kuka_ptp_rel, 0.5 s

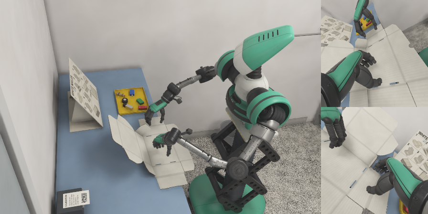R joints 17 50 -26 122 35 -60 34, 480 -172 917, 12 16 -98, 97 21 15, 59, tips 15 10 125, 21 84 126, 4 84 125, -13 85 122, -27 87 109. L joints 39 24 -35 96 63 -82 -37, 477 47 908, -1 1 -100, -24 97 1, 55, tips 15 -12 124, 21 -81 125, 4 -83 126, -13 -82 122, -28 -84 109. Torso joints 302. Base. Camera 815 1210 2150, -20 -76 -62, -97 23 3

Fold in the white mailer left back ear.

R: PTP_REL {A1 18.42, A2 -2.02, A3 -7.53, A4 -10.32, A5 31.11, A6 -8.31, A7 -41.40}
R: GRIP(47.3)
R: SET_thumb({thumb_x 0.5, thumb_y 13.5, thumb_z -1.5})
R: SET_index({index_x 0.1, index_y -6.4, index_z -0.3})
R: SET_middle({middle_x -0.1, middle_y -4.2, middle_z -0.5})
R: SET_ring({ring_x 0.0, ring_y -3.4, ring_z 0.0})
R: SET_little({little_x 0.0, little_y -3.9, little_z 0.3})
L: PTP_REL {A1 -6.34, A2 8.02, A3 9.95, A4 12.26, A5 -7.97, A6 -5.16, A7 30.57}
L: GRIP(59.7)
L: SET_thumb({thumb_x -0.1, thumb_y 2.5, thumb_z 0.2})
L: SET_index({index_x 0.0, index_y -1.4, index_z 0.0})
L: SET_middle({middle_x 0.0, middle_y -1.2, middle_z -0.5})
L: SET_ring({ring_x 0.0, ring_y -1.2, ring_z 0.0})
L: SET_little({little_x -0.2, little_y -2.4, little_z 0.0})
